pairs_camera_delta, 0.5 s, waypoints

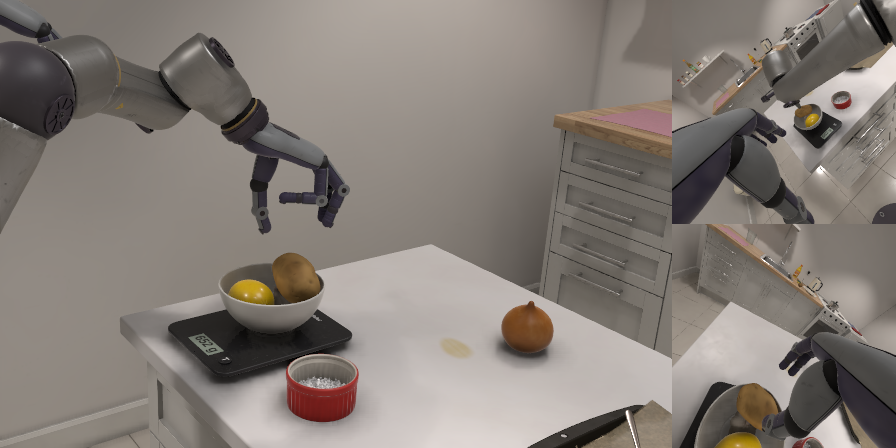R -56 -7 1171, 2 93 36, 95 -14 29, 70, tips 17 8 137, 26 94 138, 6 94 138, -11 31 88. L -394 -155 1054, -4 94 34, -92 9 -37, 106, tips 17 12 136, 28 -115 137, 5 -116 138, -18 -116 134. Camera 567, 4 -94 -34

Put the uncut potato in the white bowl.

R: position x=-25 y=-31 z=-42 grip=+36 thumb thumb_x=+0 thumb_y=-20 thumb_z=+0 index index_x=+1 index_y=+17 index_z=+1 middle middle_x=+0 middle_y=+21 middle_z=+0 ring ring_x=+0 ring_y=+0 ring_z=+0 | L: position x=+0 y=+0 z=+0
